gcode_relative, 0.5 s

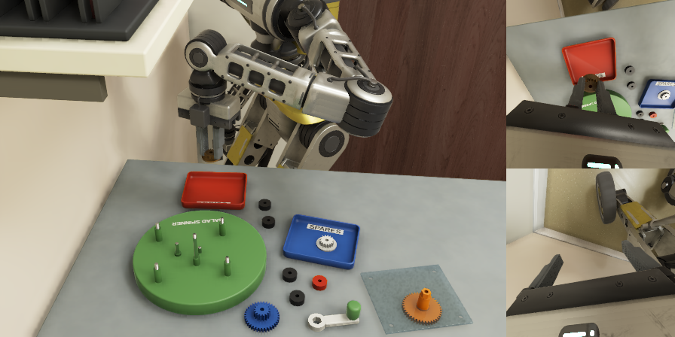R 42 -272 459, 0 0 -100, 0 100 0, 110. L 334 318 955, 0 1 -100, -60 80 0, 22. Base. Camera 660 1136 1532, -37 -73 -58, -89 45 0

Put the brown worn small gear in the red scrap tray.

T2 G91 G1 X-3.5 Y-6.7 Z-83.3 A0.0 B0.0 C0.0 S0.0
